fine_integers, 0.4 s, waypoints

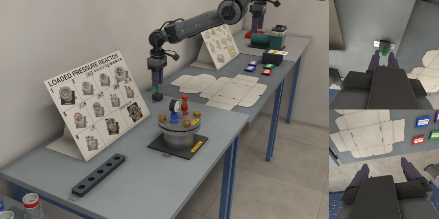R 200 -270 1099, 0 0 -100, 0 -100 0, 94. L 513 214 906, 0 0 -100, -2 -100 0, 28. Base. Camera -240 1576 1510, 42 -80 -43, -88 -47 1
20013,-26987,109920,-31415,3,-1,9400,51338,21404,90608,-31374,246,-19,2757,0,0,0

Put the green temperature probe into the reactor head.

20037,-26973,109942,-31415,3,0,9400,51237,21351,88173,-31378,267,-28,2757,-3,4,0
